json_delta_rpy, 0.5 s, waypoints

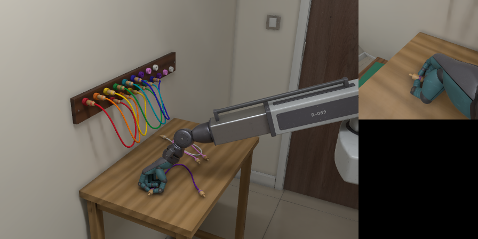R 709 307 -3, -18 47 -86, 98 8 -16, 0, tips 18 34 104, 19 58 103, 6 35 83, -9 30 76, -17 31 67. Base. Camera 188 1267 784, 36 -83 -42, -91 -40 1

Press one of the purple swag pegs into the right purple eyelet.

{"arm": {"position": {"x": -29.6, "y": 2.4, "z": 17.9}, "rotation": {"roll": 0.5, "pitch": 0.6, "yaw": -0.1}, "thumb": {"thumb_x": 4.0, "thumb_y": 29.3, "thumb_z": -22.2}, "index": {"index_x": 6.3, "index_y": -24.8, "index_z": -22.1}, "middle": {"middle_x": 0.1, "middle_y": -2.7, "middle_z": -7.6}, "ring": {"ring_x": 0.6, "ring_y": -1.9, "ring_z": -7.3}, "little": {"little_x": 0.9, "little_y": -0.2, "little_z": -6.9}}, "base": {"forward": 0.1, "left": 0.0, "turn_left": 0.0}}
